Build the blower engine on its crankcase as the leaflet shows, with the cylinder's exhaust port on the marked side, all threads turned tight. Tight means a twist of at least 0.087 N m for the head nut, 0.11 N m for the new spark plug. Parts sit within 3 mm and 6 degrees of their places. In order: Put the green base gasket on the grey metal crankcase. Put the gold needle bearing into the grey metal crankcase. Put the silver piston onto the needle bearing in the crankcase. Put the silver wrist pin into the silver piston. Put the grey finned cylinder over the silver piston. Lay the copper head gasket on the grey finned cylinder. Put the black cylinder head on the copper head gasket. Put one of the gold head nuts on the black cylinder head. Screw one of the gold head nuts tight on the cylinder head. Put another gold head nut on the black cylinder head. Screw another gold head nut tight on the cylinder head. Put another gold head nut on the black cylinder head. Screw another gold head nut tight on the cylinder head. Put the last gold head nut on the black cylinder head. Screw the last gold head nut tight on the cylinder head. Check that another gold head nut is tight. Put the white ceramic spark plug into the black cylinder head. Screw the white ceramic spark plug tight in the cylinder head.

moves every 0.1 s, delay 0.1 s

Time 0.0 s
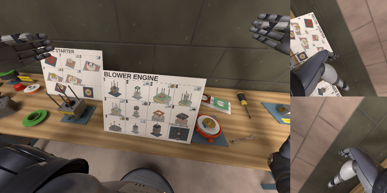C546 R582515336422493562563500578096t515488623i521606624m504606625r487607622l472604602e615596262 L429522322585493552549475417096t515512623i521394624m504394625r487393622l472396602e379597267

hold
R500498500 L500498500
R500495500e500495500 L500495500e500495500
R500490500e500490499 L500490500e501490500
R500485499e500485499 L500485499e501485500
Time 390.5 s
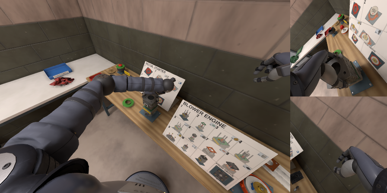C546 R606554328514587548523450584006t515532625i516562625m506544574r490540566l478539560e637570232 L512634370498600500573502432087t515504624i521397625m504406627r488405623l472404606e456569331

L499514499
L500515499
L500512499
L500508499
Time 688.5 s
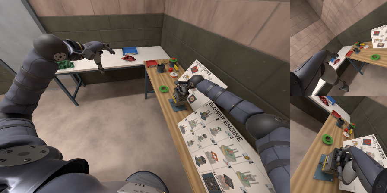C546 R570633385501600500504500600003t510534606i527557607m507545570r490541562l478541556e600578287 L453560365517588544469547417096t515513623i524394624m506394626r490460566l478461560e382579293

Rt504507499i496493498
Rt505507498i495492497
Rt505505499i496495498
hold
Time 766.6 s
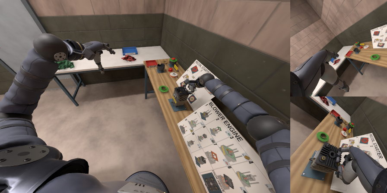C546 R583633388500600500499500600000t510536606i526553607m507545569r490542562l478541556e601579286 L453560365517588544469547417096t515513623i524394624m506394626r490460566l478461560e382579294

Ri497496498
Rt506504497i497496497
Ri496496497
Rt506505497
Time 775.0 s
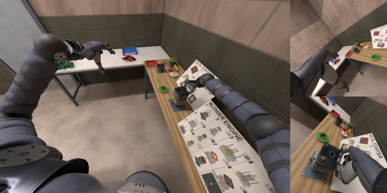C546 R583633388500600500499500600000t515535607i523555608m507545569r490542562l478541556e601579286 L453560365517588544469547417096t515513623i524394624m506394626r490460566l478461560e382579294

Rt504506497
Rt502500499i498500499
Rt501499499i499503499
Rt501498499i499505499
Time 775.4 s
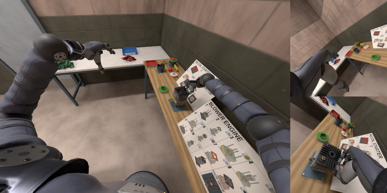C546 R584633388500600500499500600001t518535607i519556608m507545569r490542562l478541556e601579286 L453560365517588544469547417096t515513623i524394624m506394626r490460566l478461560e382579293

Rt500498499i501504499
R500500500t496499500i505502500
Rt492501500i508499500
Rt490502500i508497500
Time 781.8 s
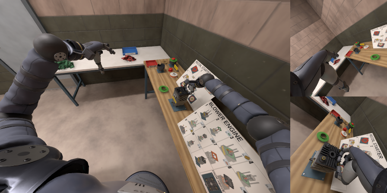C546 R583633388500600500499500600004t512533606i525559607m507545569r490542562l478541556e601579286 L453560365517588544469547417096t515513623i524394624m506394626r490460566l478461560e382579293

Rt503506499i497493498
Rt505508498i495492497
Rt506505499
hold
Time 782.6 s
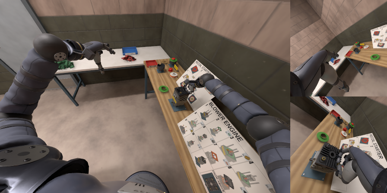C546 R583633388500600500499500600000t514537607i523554608m507545569r490542562l478541556e601579286 L453560365517588544469547417096t515513623i524394624m506394626r490460566l478461560e382579293

Rt505504498
Rt504504498
hold
Rt501498500i499501500
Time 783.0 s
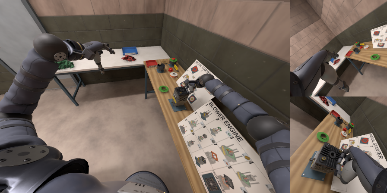C546 R583634388500600500499500600000t518536607i520555607m507545569r490542562l478541556e601579285 L453560365517588544469547417096t515513623i524394624m506394626r490460566l478461560e382579293

Rt501497500i499505501
R501499499500500501500t500496500
Rt497497500i502504500
R500500500t493499500i505501500
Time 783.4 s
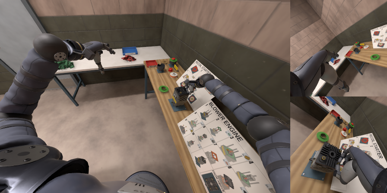C546 R584633388500600501499499600003t520534606i519559608m507545569r490542562l478541556e601579285 L453560365517588544469547417096t515513623i524394624m506394626r490460566l478461560e382579293

Rt490501500i508498500
Rt491502500i507497500
Rt496503500i504495500
Rt502506499i499494498
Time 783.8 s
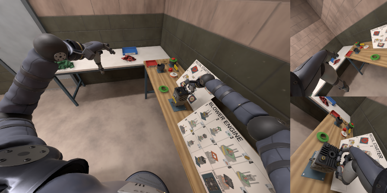C546 R584633388500600501499499600003t510533606i526558608m507545569r490542562l478541556e601579285 L453560365517588544469547417096t515513623i524394624m506394626r490460566l478461560e382579293

Rt505508498i496492497
Rt506506498i496494497
Ri496495498
hold
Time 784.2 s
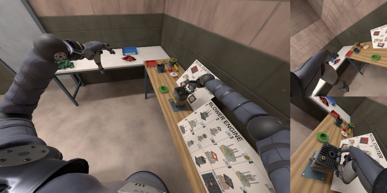C546 R583633388500600501499499600000t511537607i526554607m507545569r490542562l478541556e601579286 L453560365517588544469547417096t515513623i524394624m506394626r490460566l478461560e382579294

Rt505505497i496495497
Rt505505497
Rt506505497i497495497
Ri497495497
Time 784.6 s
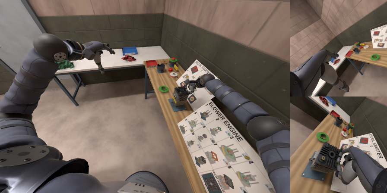C546 R584633388500600501499499600000t514535607i523555608m507545569r490542562l478541556e601579285 L453560365517588544469547417096t515513623i524394624m506394626r490460566l478461560e382579293

Rt505506497i497495497
hold
Rt502500500i499501500
Rt501498500i499503500
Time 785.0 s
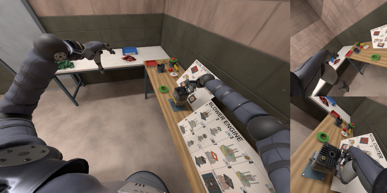C546 R583633388500600501499499600000t518536607i519555608m507545569r490542562l478541556e601579285 L453560365517588544469547417096t515513623i524394624m506394626r490460566l478461560e382579293

Rt501496499i499506500
Rt499497500i501505500
R501500500499500500500t495498500i504502500
Rt491501500i508499500
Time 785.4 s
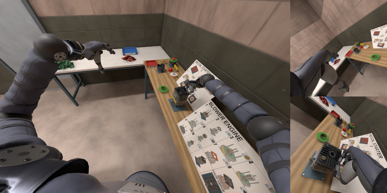C546 R583633388500600501499499600005t519533606i518560608m507545569r490542562l478541556e601579286 L453560365517588544469547417096t515513623i524394624m506394626r490460566l478461560e382579294

Rt490502500i508497500
Rt494503500i505496500
Rt499504499i500494499
Rt504507499i497492498
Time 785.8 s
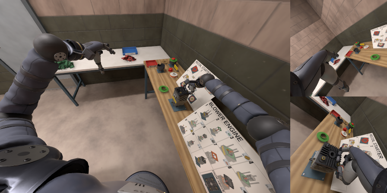C546 R584633388500600500499500600002t509534606i527558608m507545569r490542562l478541556e601579286 L453560365517588544469547417096t515513623i524394624m506394626r490460566l478461560e382579293

Rt505508498i495492497
Rt505505499i496495498
Rt505504498
Rt506504498i497495497
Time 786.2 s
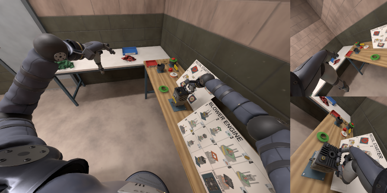C546 R583633388500600500499500600000t510537607i525554608m507545569r490542562l478541556e601579286 L453560365517588544469547417096t515513623i524394624m506394626r490460566l478461560e382579294

Rt506505497
Rt506505497i497496496
Rt506505497i496496497
hold
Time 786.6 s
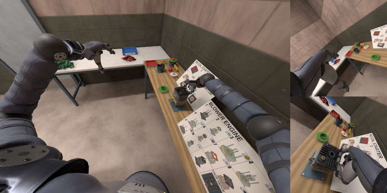C546 R584633388500600500499500600000t514536607i524554608m507545569r490542562l478541556e601579286 L453560365517588544469547417096t515513623i524394624m506394626r490460566l478461560e382579293

Rt505506497
hold
Rt502499500i499502500
Rt501497499i499505500
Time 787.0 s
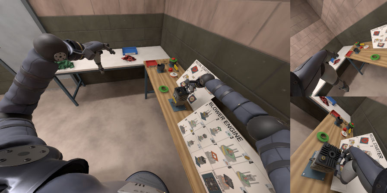C546 R583634388500600500499500600000t519536607i520555608m507545569r490542562l478541556e601579286 L453560365517588544469547417096t515513623i524394624m506394626r490460566l478461560e382579293

Rt500496500
Rt496497500i502504500
R500499500t492499501i506501501
Rt490501500i509498500
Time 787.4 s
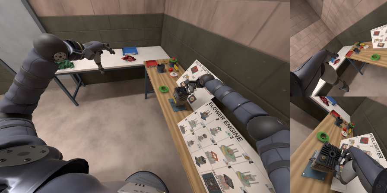C546 R584634388500600500499500600004t519533606i519559607m507545569r490542562l478541556e601579286 L453560365517588544469547417096t515513623i524394624m506394626r490460566l478461560e382579294

Rt492502500i506496500
Rt497504499i502495499
Rt502506499i497493499
Rt505508499i496492498
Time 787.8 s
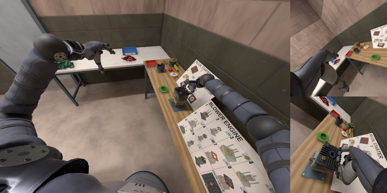C546 R583634388500600500499500600001t509535606i527556607m507545569r490542562l478541556e601579286 L453560365517588544469547417096t515513623i524394624m506394626r490460566l478461560e382579293

Rt505506499i496494498
Rt506505499
Rt506504498i496496497
hold
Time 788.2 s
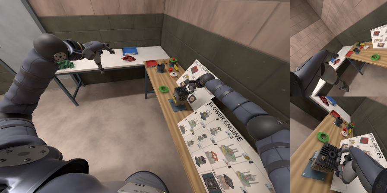C546 R583633388500600500499500600000t511537607i525554608m507545569r490542562l478541556e601579286 L453560365517588544469547417096t515513623i524394624m506394626r490460566l478461560e382579294

Rt506503497i497496497
Ri497496498
Rt506504498i497496498
Rt505505498
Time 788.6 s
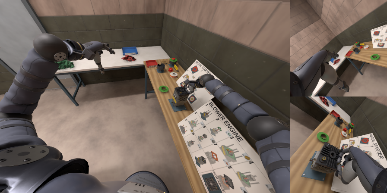C546 R583634388499600501499499600000t515536606i522554607m507545569r490542562l478541556e601579285 L453560365517588544469547417096t515513623i524394624m506394626r490460566l478461560e382579293

Rt504505498
Rt502504498i500497499
Rt501499499i499502500
Rt500495500i498507501
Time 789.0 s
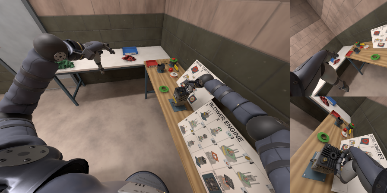C546 R583634388500600501499499600000t519538606i520552606m507545569r490542562l478541556e601579285 L453560365517588544469547417096t515513623i524394624m506394626r490460566l478461560e383579293

Rt500493501i499508502
hold
Rt499496501i500504501
Rt498499500
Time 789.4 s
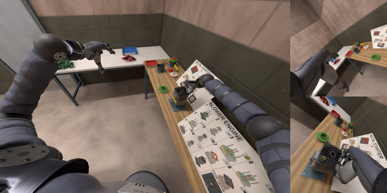C546 R583634388500600500499500600004t520533606i519559607m507545569r490542562l478541556e601579286 L453560365517588544469547417096t515513623i524394624m506394626r490460566l478461560e382579294

hold
Rt499500500m500500501
Rt499499500i499502500m500499505r500499503l500499502
Rr500498504l501499503
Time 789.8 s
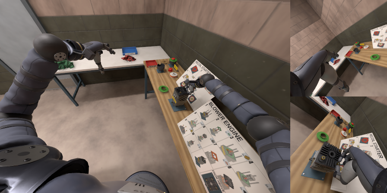C546 R584634388500600500499500600006t519532606i519561607m507545569r490542562l478541556e601579285 L453560365517588544469547417096t515513623i524394624m506394626r490460566l478461560e382579293

R500500500500499500500t499500500m500499504r500500502l500500502
R500500500500496500500r500499501l500500501
R500499500500491500500l500499501
R500499500500485500500l500499501
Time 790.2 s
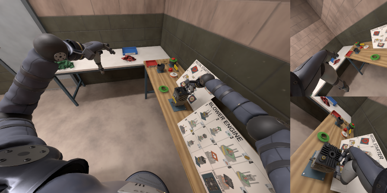C546 R583634388500600500496500600006t518532606i518563607m507544574r490541565l478540558e601579286 L453560365517588544469547417096t515513623i524394624m506394626r490460566l478461560e382579293

R499499500500481500500l501499501
R499500500500480500500
R500500500500481501500
R500500500500484500500
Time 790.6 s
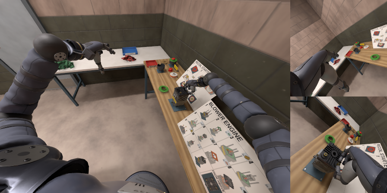C546 R583633388500600500471500596006t518532606i518563607m507543574r490540566l479539559e599579287 L453560365517588544469547417096t515513623i524394624m506394626r490460566l478461560e382579294

R500499500500489500500
R499499500500494500500
hold
hold
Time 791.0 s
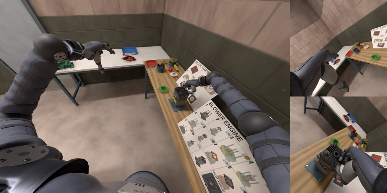C546 R583633388500600500454500589006t518532606i518563607m507543574r490540566l479539559e595578289 L453560365517588544469547417096t515513623i524394624m506394626r490460566l478461560e382579293

hold
Rt500505500i501496500
hold
Ri500496500
Rt500498500i500496501
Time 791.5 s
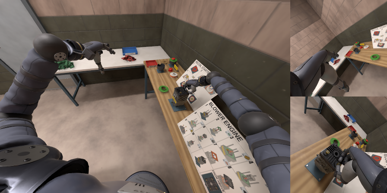C546 R583633388500600500454500589003t518534607i519560607m507543574r490540566l479539559e595578289 L453560365517588544469547417096t515513623i524394624m506394626r490460566l478461560e382579293

Ri500496501
Ri501495500
Rt500502499i500498498
Rt501510495i502492494m500500498r500501498l500500498
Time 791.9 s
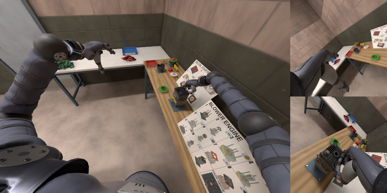C546 R583633388500600500454500589002t518532607i519556609m507543574r490540566l479539559e595578289 L453560365517588544469547417096t515513623i524394624m506394626r490460566l478461560e382579293

Rt502517491i503487490m500500497r500500497
Rt502518490i503485489m500500497l501500497
Ri503483489m500500497r500500497
Rt502518490m500500497r500500497l501501497
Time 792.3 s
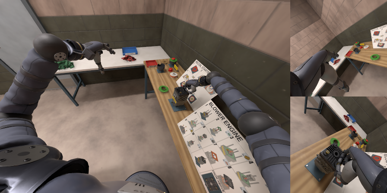C546 R583633388500600500454500589000t518535606i519556608m507544571r490540563l479539557e595578289 L453560365517588544469547417096t515513623i524394624m506394626r490460566l478461560e382579293

Rm500500497r500500497
Rm500500497r500500497l500500498
R500500499500502500500m500500497r500500497l500500498
R500500499500508500500e509499495
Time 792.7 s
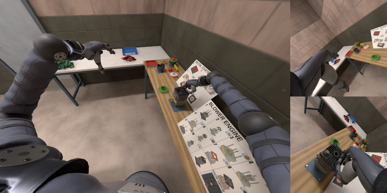C546 R583633388500600500454500589000t518535606i519556608m507544568r491540560l479540554e595578289 L453560365517588544469547417096t515513623i524394624m506394626r490460566l478461560e382579293

R500500499500513500500i504483488m500500497r499501498l500501498
R500500499500516500500
R500500499500517500500
R500500499500517500500m500501498r500501499l500501499
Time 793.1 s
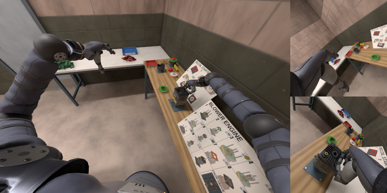C546 R583633388500600500470500595000t518535606i519556608m507544565r490540558l479541552e599578287 L453560365517588544469547417096t515513623i524394624m506394626r490460566l478461560e382579293

R500500499500517500500
R500500499500517500500
R500500499500517500500r500501499
R500500499500517500500
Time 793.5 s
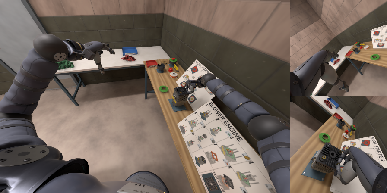C546 R583633388499600501496499600000t518535606i519556608m507545563r490541557l478541551e602578285 L453560365517588544469547417096t515513623i524394624m506394626r490460566l478461560e382579293

R500500499500516500500e499495503
R500500499499512500500
R500500499499508500500
R500500499500507500500
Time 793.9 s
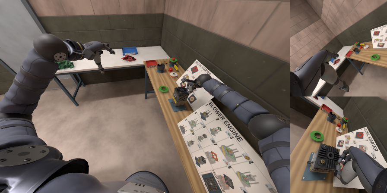C546 R583633388500600501518500598000t518535606i519556608m507545563r490542556l478542551e601577286 L453560365517588544469547417096t515513623i524394624m506394626r490460566l478461560e382579293

R500500499500506499500
R500500499500506500500
R500500499500507500500
R500500499500507500500
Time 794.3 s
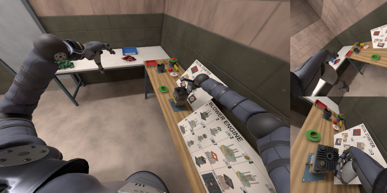C546 R583633388500600501528499596000t518535606i519556608m507545563r490542556l478542551e600577287 L453560365517588544469547417096t515513623i524394624m506394626r490460566l478461560e382579293

R500500499500507500500
R500500499500507500500
R500500499500507500500
R500500499500506500500
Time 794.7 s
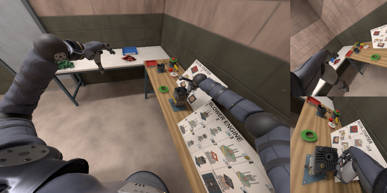C546 R583633388500600501538499592000t518535606i519556608m507545563r490542556l478542551e599577287 L453560365517588544469547417096t515513623i524394624m506394626r490460566l478461560e382579293

R500500499500506500500
R500500499499507500500
R500500499499507500500
R500500499500507500500
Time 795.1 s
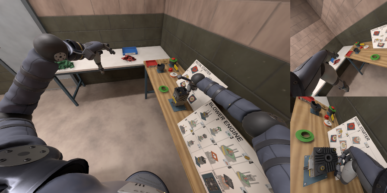C546 R583633387500600500547500588000t518535606i519556608m507545563r490542556l478542551e597577289 L453560365517588544469547417096t515513623i524394624m506394626r490460566l478461560e382579293

R500500499500507500500
R500500499500507500500
R500500499500507500500
R500500499500506500500
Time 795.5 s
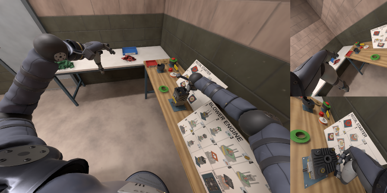C546 R583633387500600500556500583000t518535606i519556608m507545563r490542556l478542551e595577290 L453560365517588544469547417096t515513623i524394624m506394626r490460566l478461560e382579293

R500500499500505500500
hold
hold
Rt501514492i504485490r500501500
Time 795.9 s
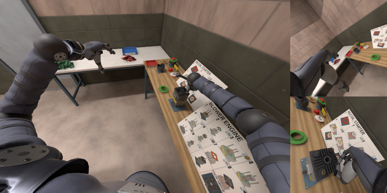C546 R583633387500600500562500578000t518535606i519556608m507545563r490542556l478542551e593577291 L453560365517588544469547417096t515513623i524394624m506394626r490460566l478461560e382579293

Rt500505498i501494497
Rt500499500i500501500r500499500
Rt500498500i500502500r500499500
R500500499t500496500i500504500
Rt500496500i500504500
hold
Rt499500500i499503500m500499504r500499502l500499502
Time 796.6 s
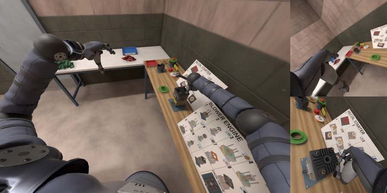C546 R583633387500600500562500578006t518532606i518559608m507545563r490541556l478542551e593577291 L453560365517588544469547417096t515513623i524394624m506394626r490460566l478461560e382579293

Ri499502499m500499506r500499506l500498505
Rt500501500m500500507l500499504
Rm500500506
Rm499500505r500500502l501499503
